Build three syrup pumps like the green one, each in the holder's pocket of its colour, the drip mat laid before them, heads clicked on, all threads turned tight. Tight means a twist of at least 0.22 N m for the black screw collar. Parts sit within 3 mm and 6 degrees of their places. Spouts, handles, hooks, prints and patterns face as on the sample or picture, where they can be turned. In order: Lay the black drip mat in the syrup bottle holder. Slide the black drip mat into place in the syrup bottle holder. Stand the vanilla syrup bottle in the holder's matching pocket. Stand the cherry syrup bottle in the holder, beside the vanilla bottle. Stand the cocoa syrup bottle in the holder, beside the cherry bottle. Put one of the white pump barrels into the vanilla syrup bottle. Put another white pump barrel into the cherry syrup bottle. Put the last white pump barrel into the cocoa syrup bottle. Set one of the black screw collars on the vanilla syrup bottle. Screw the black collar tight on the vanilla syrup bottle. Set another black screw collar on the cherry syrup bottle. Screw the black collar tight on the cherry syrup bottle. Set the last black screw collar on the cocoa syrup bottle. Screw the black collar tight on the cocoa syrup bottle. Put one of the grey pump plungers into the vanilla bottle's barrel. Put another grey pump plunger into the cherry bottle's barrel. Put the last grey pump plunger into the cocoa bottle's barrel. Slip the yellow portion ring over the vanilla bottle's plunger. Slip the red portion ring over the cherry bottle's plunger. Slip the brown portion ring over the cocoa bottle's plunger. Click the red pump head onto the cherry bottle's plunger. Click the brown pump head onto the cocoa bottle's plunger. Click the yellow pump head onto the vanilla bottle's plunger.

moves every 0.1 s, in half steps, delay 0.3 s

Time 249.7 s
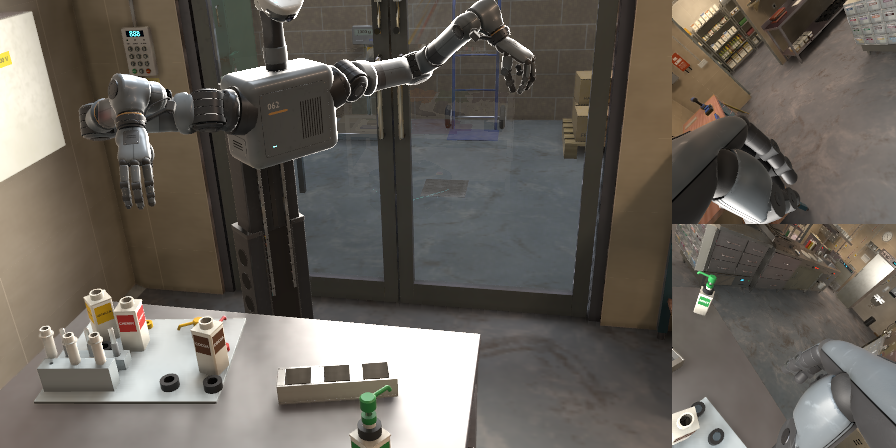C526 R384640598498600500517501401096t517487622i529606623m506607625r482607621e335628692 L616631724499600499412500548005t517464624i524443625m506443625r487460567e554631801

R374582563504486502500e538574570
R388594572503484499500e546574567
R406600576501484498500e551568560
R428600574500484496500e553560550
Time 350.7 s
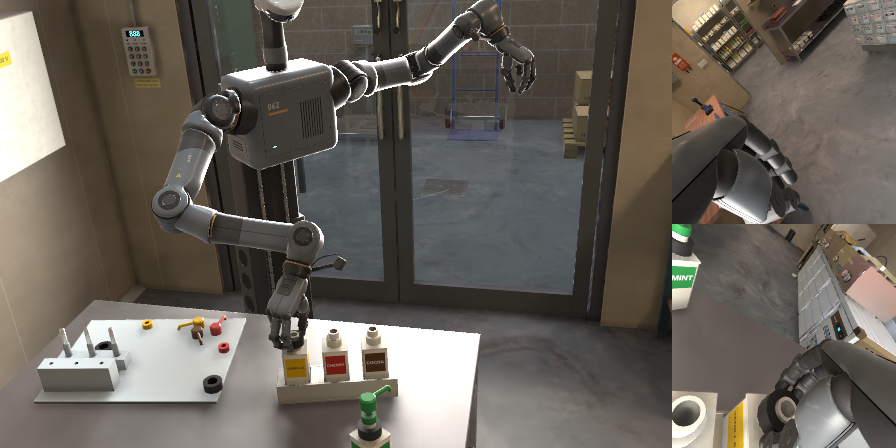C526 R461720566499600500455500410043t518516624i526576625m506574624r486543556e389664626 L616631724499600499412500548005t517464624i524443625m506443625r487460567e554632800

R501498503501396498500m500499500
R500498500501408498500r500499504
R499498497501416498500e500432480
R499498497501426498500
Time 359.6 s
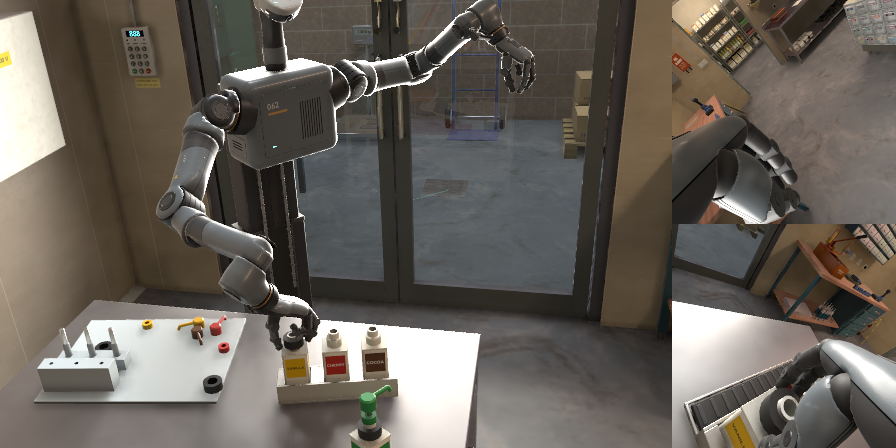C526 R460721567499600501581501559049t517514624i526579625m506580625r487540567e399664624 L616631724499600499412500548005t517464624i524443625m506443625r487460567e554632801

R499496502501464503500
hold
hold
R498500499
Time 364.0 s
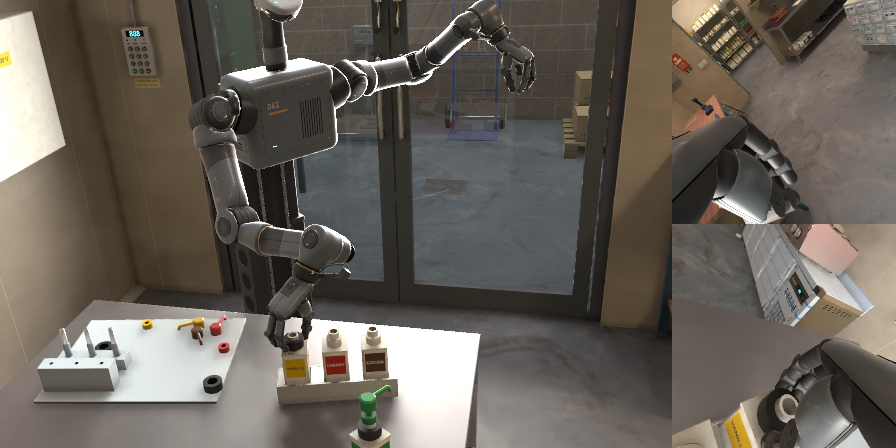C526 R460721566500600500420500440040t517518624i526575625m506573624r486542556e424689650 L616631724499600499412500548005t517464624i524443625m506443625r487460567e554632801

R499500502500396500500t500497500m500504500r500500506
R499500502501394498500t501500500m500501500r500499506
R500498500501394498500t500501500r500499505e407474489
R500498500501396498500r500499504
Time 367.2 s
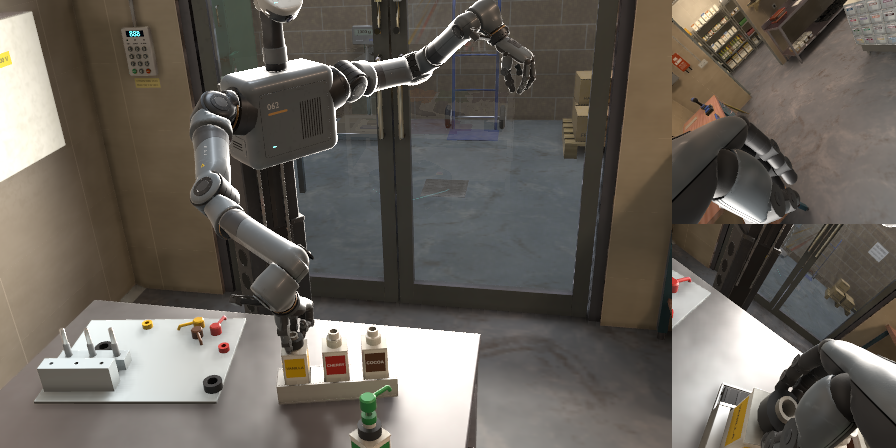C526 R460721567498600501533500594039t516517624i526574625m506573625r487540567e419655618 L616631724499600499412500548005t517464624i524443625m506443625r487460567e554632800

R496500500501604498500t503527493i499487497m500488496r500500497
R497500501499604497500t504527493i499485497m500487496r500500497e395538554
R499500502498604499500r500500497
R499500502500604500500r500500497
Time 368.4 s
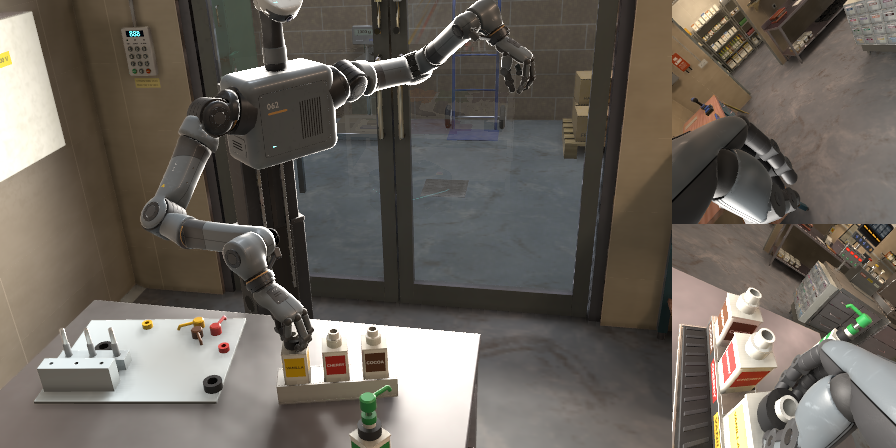C526 R460722566500600502569501427036t516520623i526573624m506572624r487540558e380680646 L616631724499600499412500548005t517464624i524443625m506443625r487460567e554632801

R501500498499604502500
R501500498498604504500
R501500498498604504500
R502500501499594502500
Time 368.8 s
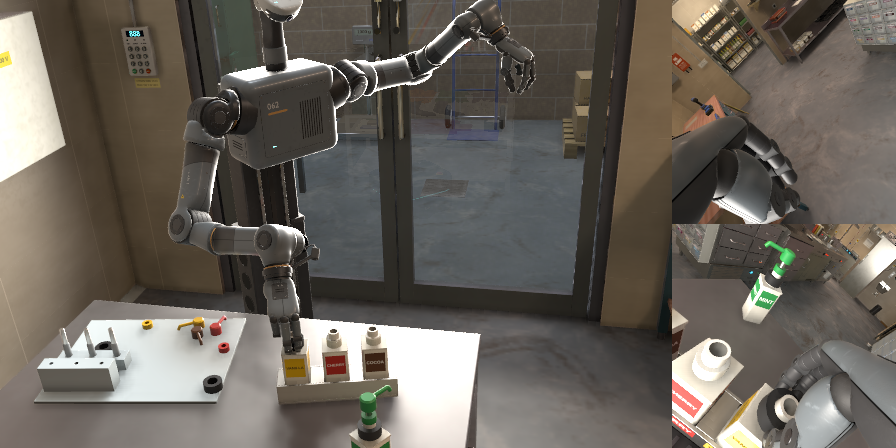C526 R460722566501600501499501400036t516520623i526573625m506572624r487541557e396690652 L616631724499600499412500548005t517464624i524443625m506443625r487460567e554632801

R502500501501576503500
R500500500501550503500
R500500500499522502500
R499500502499506502500t503520496i499489498m500491498r500501499
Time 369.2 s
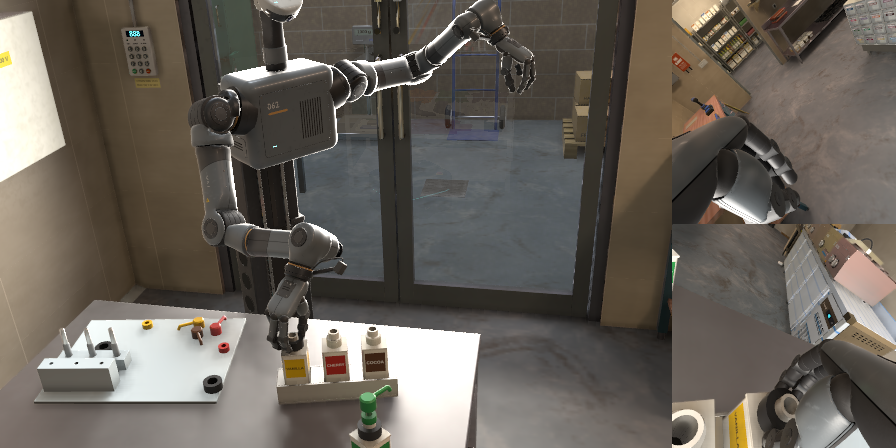C526 R460722566501600500432500427036t516520623i526573625m506572624r487542557e417690650 L616631724499600499412500548005t517464624i524443625m506443625r487460567e554632801

Rt503519496m500492498
R500500500
Rt503519496i499490498
Rt501509499i500495499m500496499
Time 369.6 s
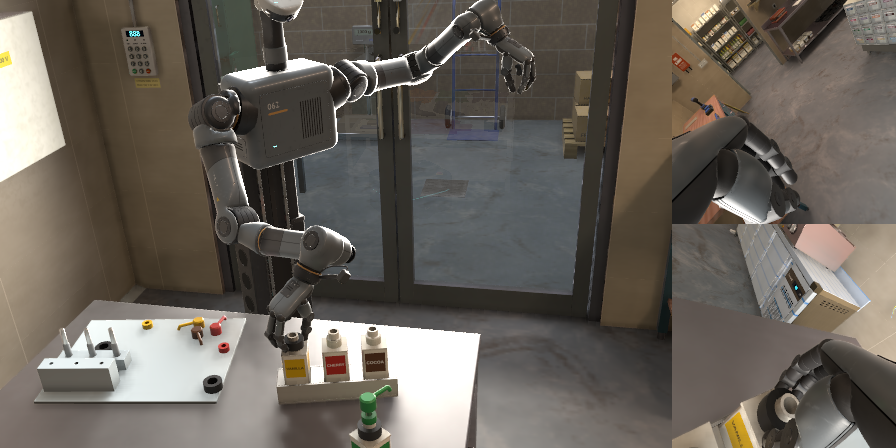C526 R460722566500600500417500444036t516520623i526573625m506572624r487542557e424688649 L616631724499600499412500548005t517464624i524443625m506443625r487460567e554632801

R500500500500496500500t500499500i500501500m500500501
R500500500500488500500m500501500e481502499
R498502499500476500500t500499500i500502500m500502500
R498502499500450500500t500499500i500502500m500502499
R500500500500420500500t500497500i500503500m500504500
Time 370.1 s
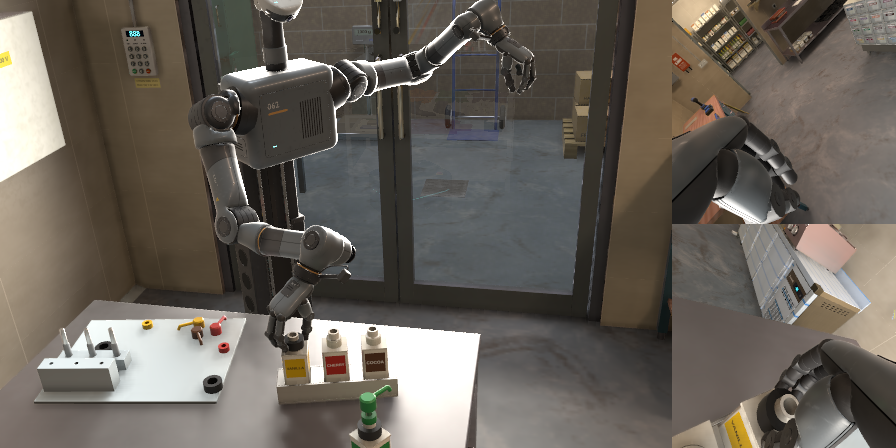C526 R460722567499600500418499442039t516518624i526574625m506573625r486543556e424688649 L616631724499600499412500548005t517464624i524443625m506443625r487460567e554632801

R499500502500402500500t500495500i500504500m500506500r500498504
R499498502501396498500r500499505e395500513
R499498502501394498500t500498500m500503500r500499505
R500500500501394498500t500501500r500499506
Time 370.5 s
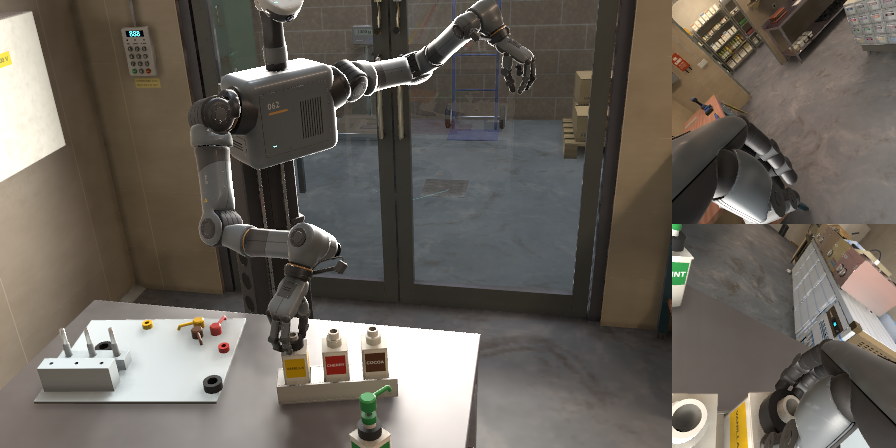C526 R461722566499600500451500413044t517516624i526577625m506576625r486543556e413690650 L616631724499600499412500548005t517464624i524443625m506443625r487460567e554632801

R500500500501396498500r500499505
R500498500501396498500r500499505
R500498500501394498500
R498498499501394498500
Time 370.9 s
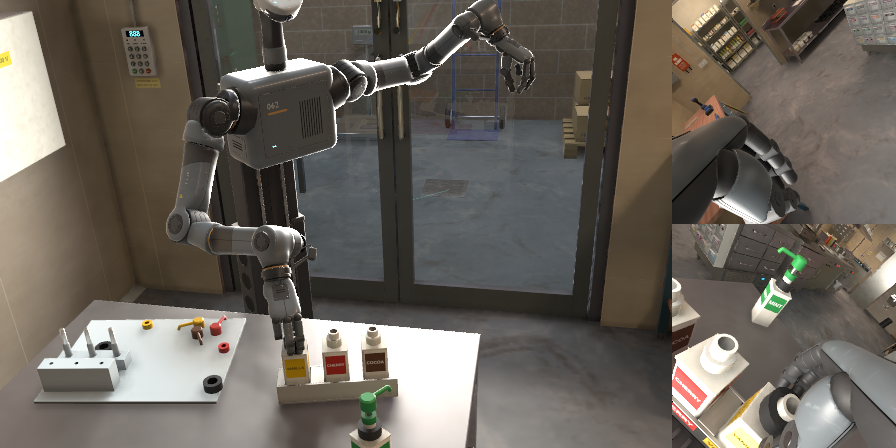C526 R460722567499600501526501404050t517513624i527579625m506580625r487541563e392688652 L616631724499600499412500548005t517464624i524443625m506443625r487460567e554632801

R497496497502394496500
R499496497502394496500
R501496498501394498500
R501496498501394498500
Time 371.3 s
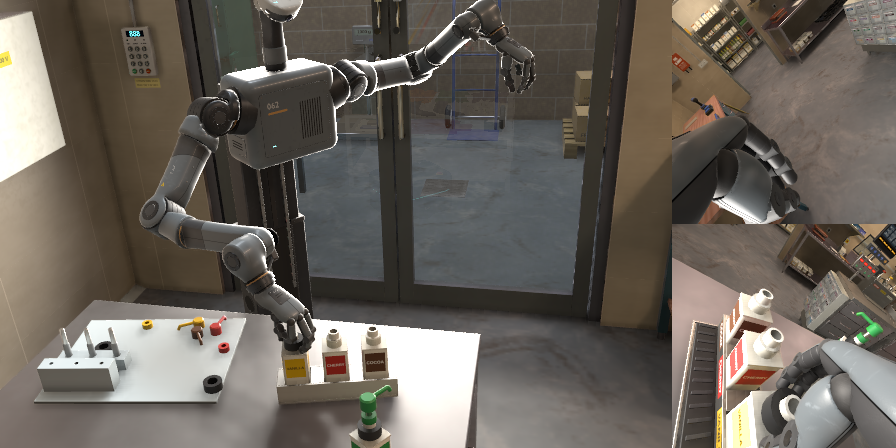C526 R460722567498600501586502450049t517514624i527579625m506580625r487540567e379677643 L616631724499600499412500548005t517464624i524443625m506443625r487460567e554632801

R501496498503396499500
R503496499503396499500
R503496499503394499500
R502496501502394501500
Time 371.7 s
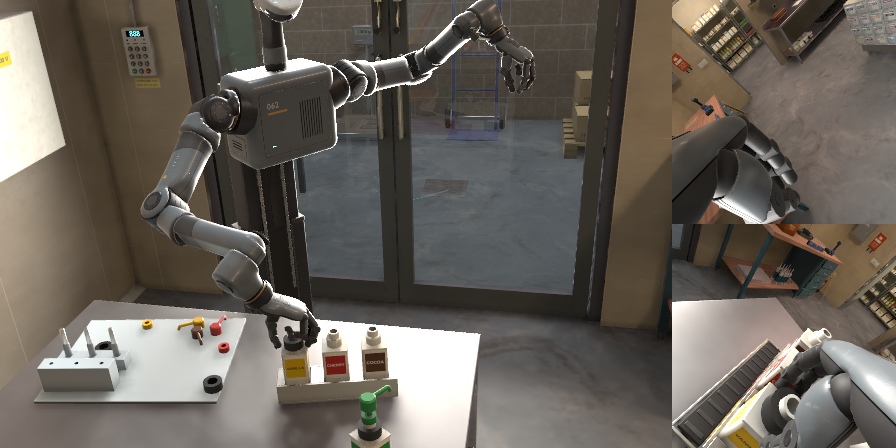C526 R460722567498600500597501525049t517514624i527579625m506580625r487540567e386667630 L616631724499600499412500548005t517464624i524443625m506443625r487460567e554632801

R502496501502406501500
R502496501501426503500
R500494500499452502500
hold
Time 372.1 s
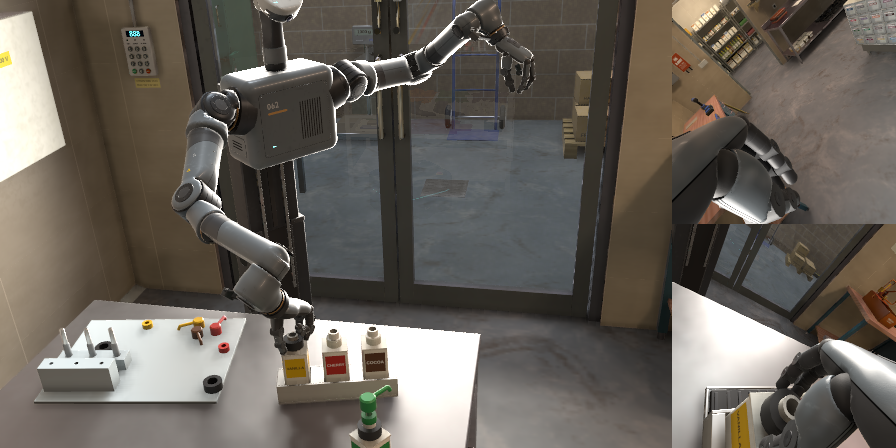C526 R460722567499600501552500585049t517514624i527579625m506580625r487540567e408659619 L616631724499600499412500548005t517464624i524443625m506443625r487460567e554632801

R497498501
hold
Ri500499500m500499500
Rt500505500i500495500m500495500
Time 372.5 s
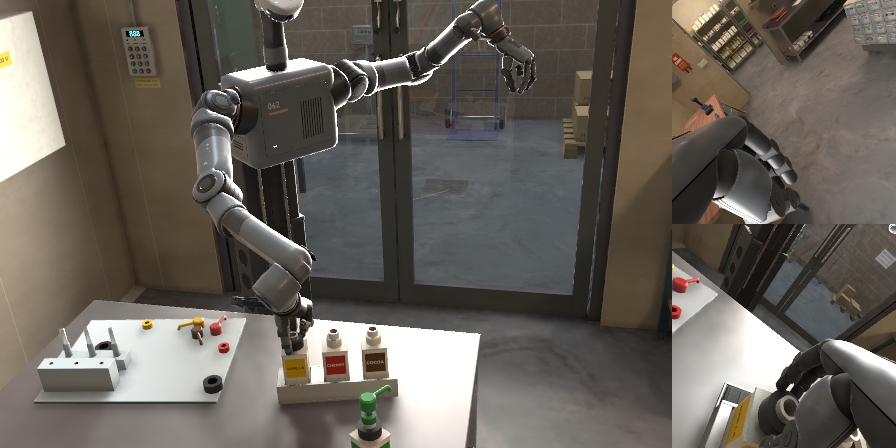C526 R460722567499600500526500597049t517514624i527579625m506580625r487540567e421654617 L616631724499600499412500548005t517464624i524443625m506443625r487460567e554632801

R504500502
R504500502500502500500t500505500i500495500m500495500
R500500500500506500500t500504500i500495500m500495500
R498500499500516500500t500499500i500495500m500494500
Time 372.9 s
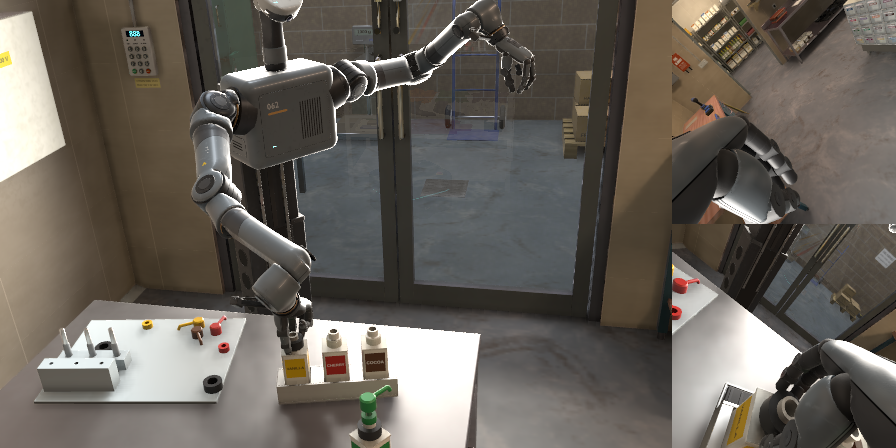C526 R460722567498600501526500596045t517516624i526577625m506577625r487540567e421654618 L616631724499600499412500548005t517464624i524443625m506443625r487460567e554632801

R498500499500530500500t501506499i500497499m500497499
R498500499500554500500t502521496i499492498m500492497r500500498
R498502499500582500500t503534490i499487497m500487495r500500497
R497500501501598498500t504535489i499484496m500485494
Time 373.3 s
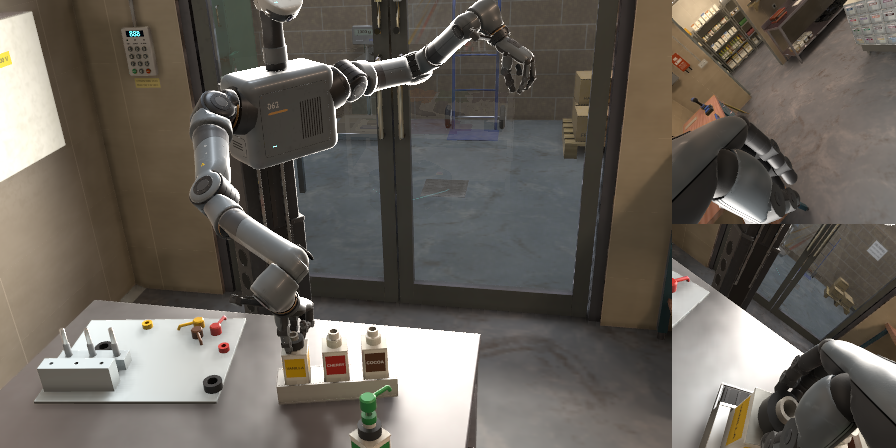C526 R460722567498600501535500594039t516517624i526573625m506573625r487540567e419654618 L616631724499600499412500548005t517464624i524443625m506443625r487460567e554632801

R497500501499604497500t504535489i499482496m500482494r500500497
R497500501498604499500i498481495r500500497
R500500500500604500500e405528556
R500502500500606500500t505534488r500500497
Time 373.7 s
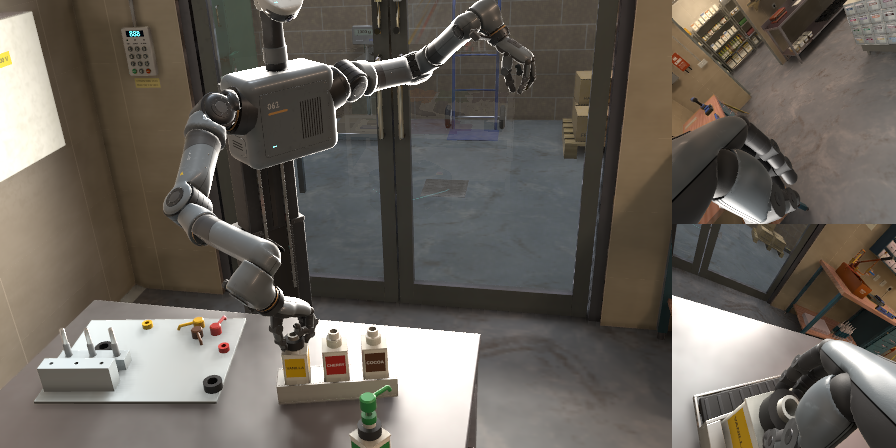C526 R460722567498600501582501558036t516521623i526573624m506573624r487540564e402662622 L616631724499600499412500548005t517464624i524443625m506443625r487460567e554632801

R500502500498606499500
R500502500498604499500e465538559
R500502500498604499500r500501498
R500502500498604499500
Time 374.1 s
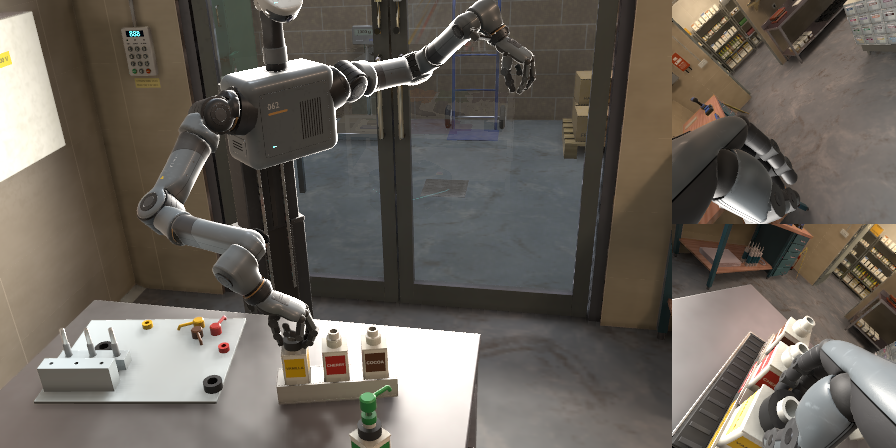C526 R460722567498600502599502484035t516521623i526572624m506573624r487540560e382669633 L616631724499600499412500548005t517464624i524443625m506443625r487460567e554632800

R500502500497604501500
R501502498499604502500r500501498
R501502498499606502500
R501502498499604502500
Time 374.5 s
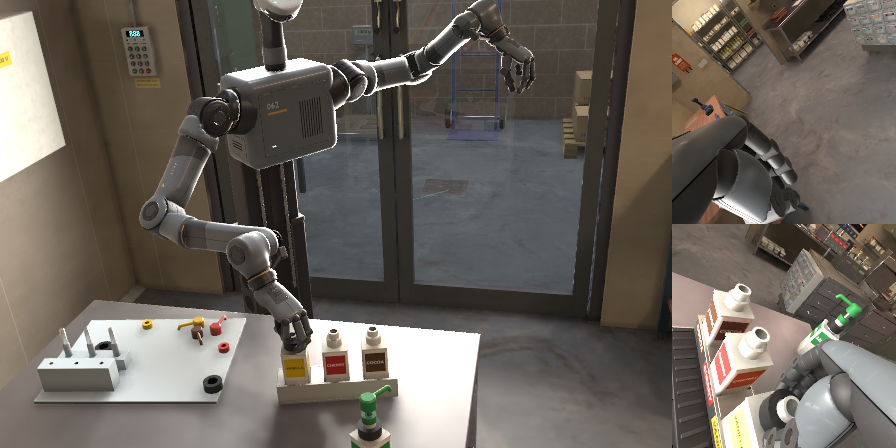C526 R460722567500600501561501420035t516521623i526572624m506573625r487541558e379678645 L616631724499600499412500548005t517464624i524443625m506443625r487460567e554632801

R500502500499604502500
R500502500499606502500
R500502500498604504500
R499502502500592504500
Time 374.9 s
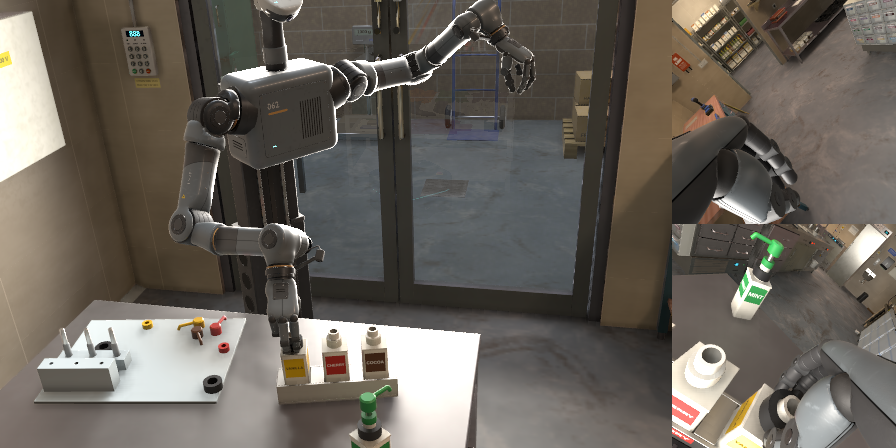C526 R460722566501600501489501401035t516521623i526572624m506573625r487542557e394688650 L616631724499600499412500548005t517464624i524443625m506443625r487460567e554632801

R499502502501574503500
R497500503501548503500t510534489r500501500e545486486
hold
Rt515535489i499484496
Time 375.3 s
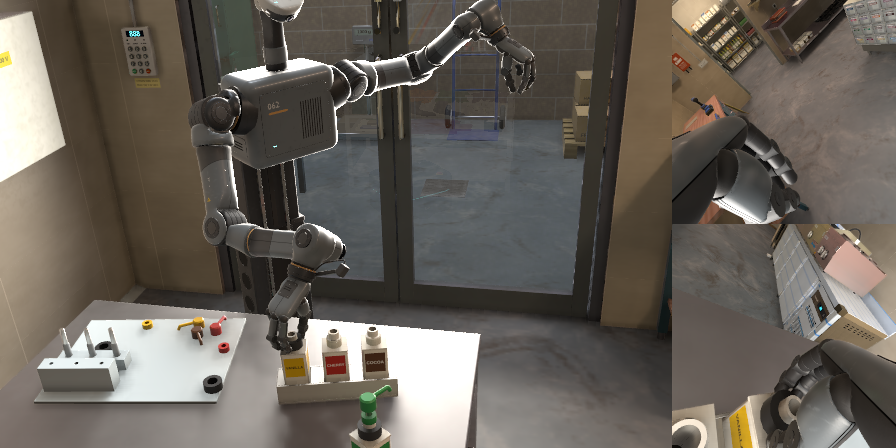C526 R461722566500600500427500432035t511521623i526571624m506573625r487542557e416690649 L617631724499600499412500548005t517464624i524443625m506443625r487460567e554632801

R497500503500504500500
Rt516536488m500482493
R497502501t515534490m500483494
Rt507517497i499492498m500492497
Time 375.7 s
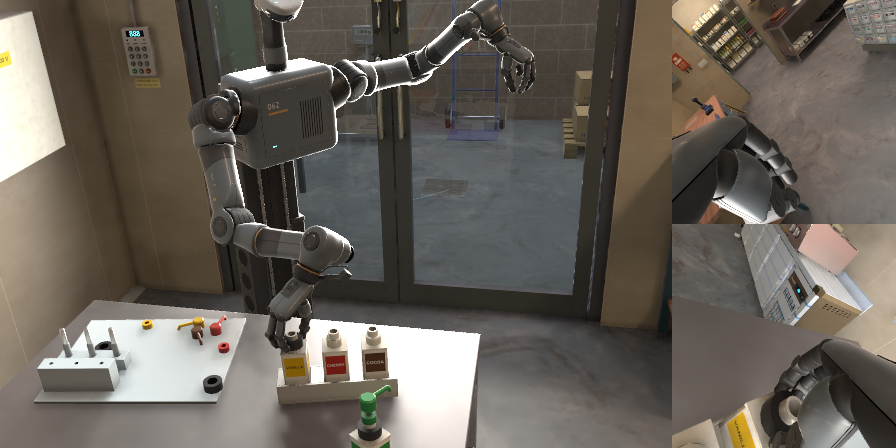C526 R460722566499600500418499442035t510520623i526571624m506573625r486543556e421688647 L616631724499600499412500548005t517464624i524443625m506443625r487460567e554632801

Rt499500500i500499500m500500501
R497500501t499499500i500501500m500501500
Rt499499499i500502500m500502500
Rt500499500i500502500m500503500
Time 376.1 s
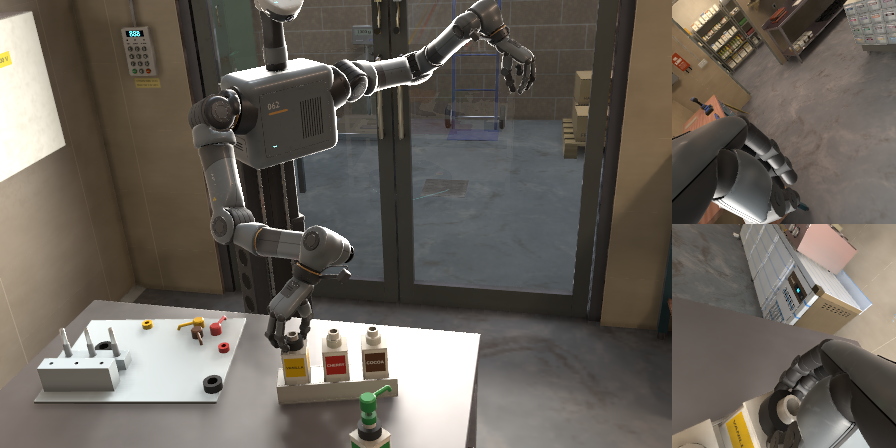C526 R460722567500600499418499443036t511519623i526572624m506572625r486543556e421688647 L616631724499600499412500548005t517464624i524443625m506443625r487460567e554632801

Rt500498500i500503500m500504500
R500500500t503492500i501509500m500508500r500498504
Rt505491500i501511500m500510500r500498506
Rt505494501i501507500m500506500r500498508
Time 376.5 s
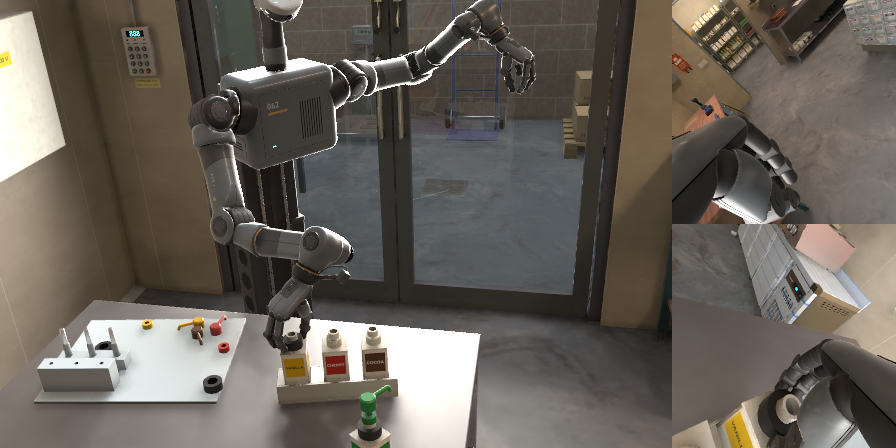C526 R460722567499600500417499444041t510517623i526574625m506575625r486543556e422688647 L616631724499600499412500548005t517464624i524443625m506443625r487460567e554632800

hold
Rt502500501r500500504
Rr500500502
Rt501501500
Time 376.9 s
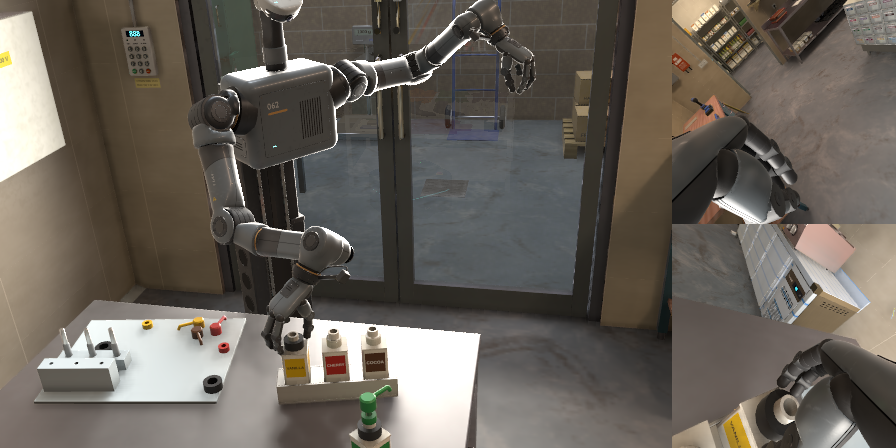C526 R460722567499600500417499444059t515509623i527584625m506584625r487540563e422688647 L616631724499600499412500548005t517464624i524443625m506443625r487460567e554632800

R500498500r500500501
R500482500500498500500
R500460500500496500500
R493456501500486500500
R484468502502474501500
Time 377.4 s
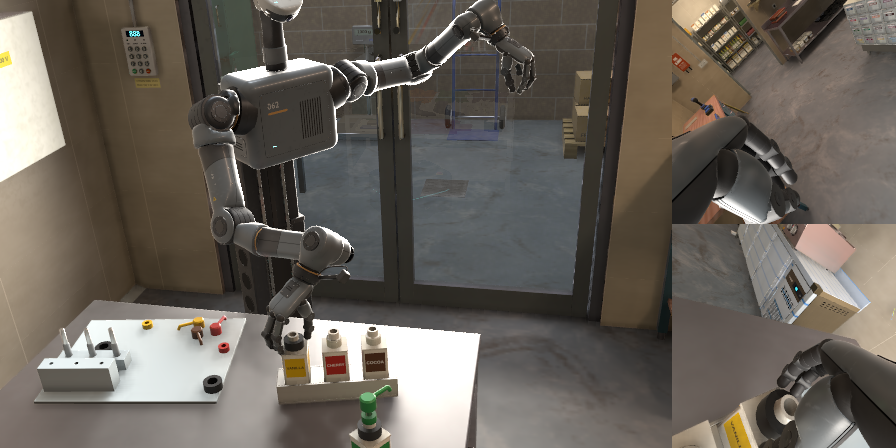C526 R460722567499600500417499444058t516510624i527584625m506584625r487540566e422688647 L616631724499600499412500548005t517464624i524443625m506443625r487460567e554632801

R468486504502466501500
R454500507500462500500
R440518508500462500500
R431530510500464500500
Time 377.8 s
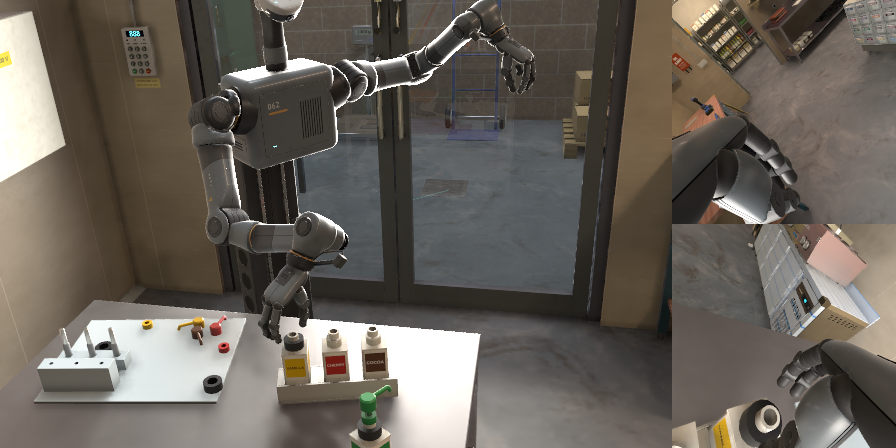C526 R458714567499600500426499433058t516510624i527584625m506584625r487540567e418688647 L616631724499600499412500548005t517464624i524443625m506443625r487460567e554632801

R426540512500464500500e401506545
R421548513501462498500e397498550
R417552513501462498500e402492554
R417556513500464500500e407486557
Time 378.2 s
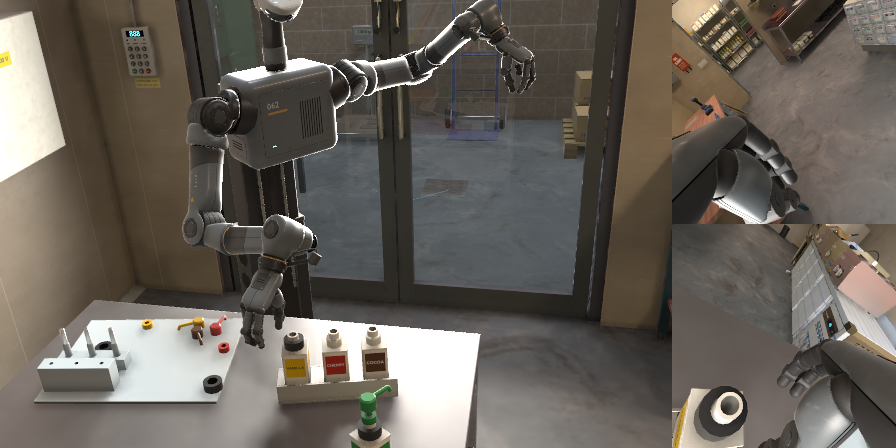C526 R445718569499600500448500415058t516510624i527584625m506584625r487540567e402691653 L616631724499600499412500548005t517464624i524443625m506443625r487460567e554632801

R419558512500464500500
R424558512500464500500
R430554512498462499500
R440548510499464497500
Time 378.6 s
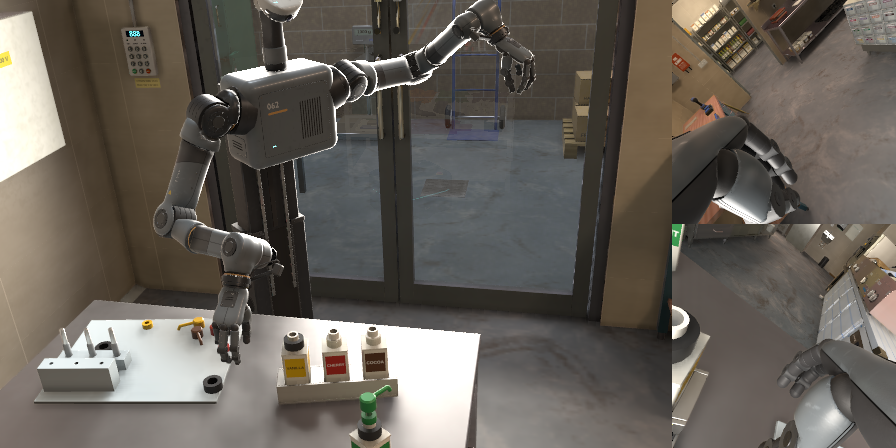C526 R427730572499600501473500404058t516510624i527584625m506584625r487540567e380690665 L616631724499600499412500548005t517464624i524443625m506443625r487460567e554632801

R454538507501466498500
R471528503500470500500
R482518501500476500500
R493510501500482500500
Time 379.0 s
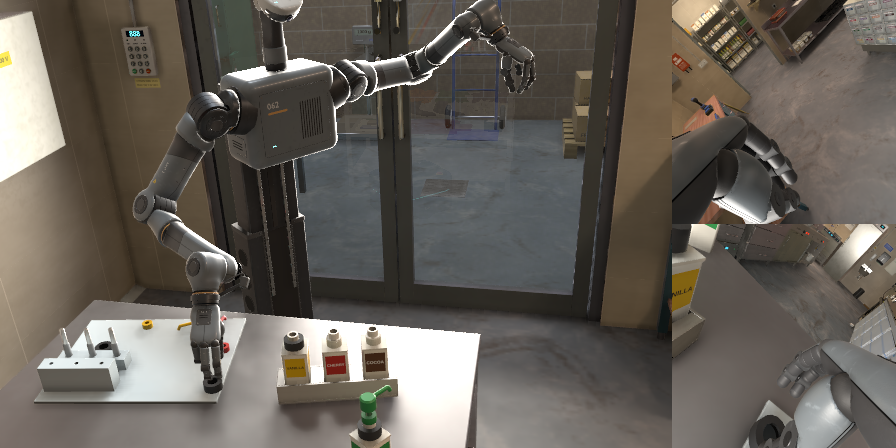C526 R413741574500600501501501400058t516510624i527584625m506584625r487540567e366684673 L616631724499600499412500548005t517464624i524443625m506443625r487460567e554632800

R497504501500490500500
hold
hold
R500504500
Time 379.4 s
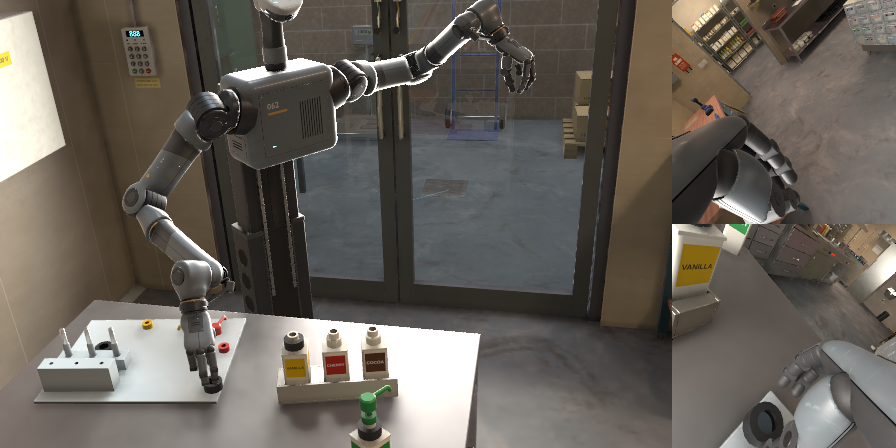C526 R409744574499600501518501402058t516510624i527584625m506584625r487540567e360679673 L616631724499600499412500548005t517464624i524443625m506443625r487460567e554632801

R500522500
R500540500
R500542500
R500532500
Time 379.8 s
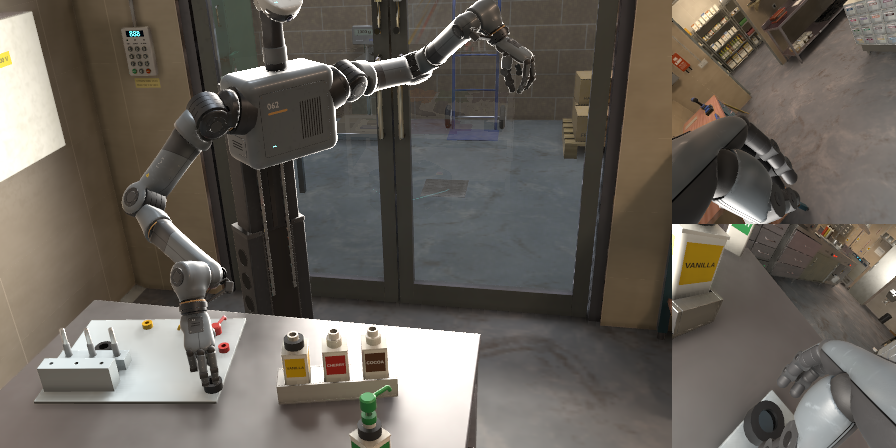C526 R409745574499600501518501402058t516510624i527584625m506584625r487540567e359678673 L616631724499600499412500548005t517464624i524443625m506443625r487460567e554632801

R500518500
hold
hold
hold
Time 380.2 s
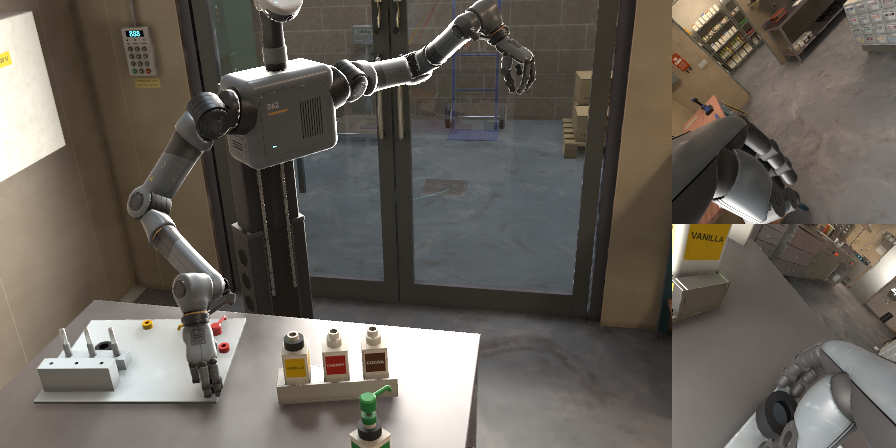C526 R409753574499600501518501402058t516510624i527584625m506584625r487540567e362681673 L616631724499600499412500548005t517464624i524443625m506443625r487460567e554632801

Rt500504500i500495500m500495500
hold
Rt500504500i500495500m500495500
Rt500504500i500495500m500494500
Rt500504500i500495500m500494500
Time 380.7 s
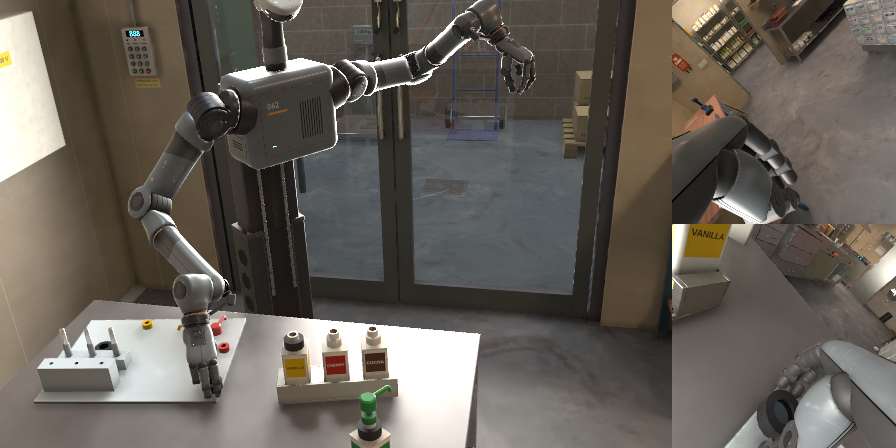C526 R409753574499600501518501402054t516511624i527582625m506582625r487540567e363681673 L616631724499600499412500548005t517464624i524443625m506443625r487460567e554632801

Rt500504500i500495500m500494500
Rt500504500i500495500m500494500
Rt500504500i500495500m500494500
Rt500499500i500495500m500499500
